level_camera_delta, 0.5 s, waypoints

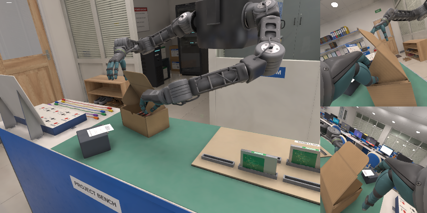R -224 231 1046, 5 94 -34, -30 -32 -90, 96, tips 15 -12 123, 21 106 124, 4 106 125, -12 106 122. L -79 336 852, -27 84 47, 79 47 -39, 4, tips 16 -37 124, 21 -57 126, 4 -54 126, -13 -48 122. Base. Camera 465, -4 36 93, 99 10 0

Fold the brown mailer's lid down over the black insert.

R580442501509545503500t500500500i500500500m500499500r500500500 L503503501500500500496t499495499i500504499m500506497r500500500 B500500500
